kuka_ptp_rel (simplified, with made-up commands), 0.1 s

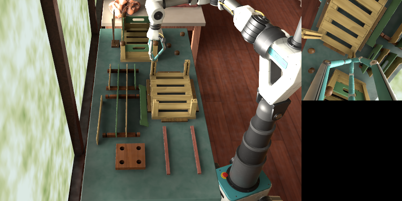R joints 114 100 -118 95 -94 85 -164, 354 -574 137, 1 0 -100, 94 -33 1, 0, tips 0 -6 199, 5 1 199, -4 1 199. Torso joints 415. Base. Camera 949 829 1328, -27 -65 -71, -93 36 2

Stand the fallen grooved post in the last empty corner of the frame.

PTP_REL {A1 -0.27, A2 -0.16, A3 -0.32, A4 -0.25, A5 0.11, A6 -0.58, A7 -0.10}
GRIP(21.3)
SET_thumb({thumb_x 0.0, thumb_y 1.2, thumb_z -0.2})
SET_index({index_x -1.0, index_y -1.0, index_z -1.1})
SET_middle({middle_x 2.0, middle_y -1.0, middle_z -1.0})
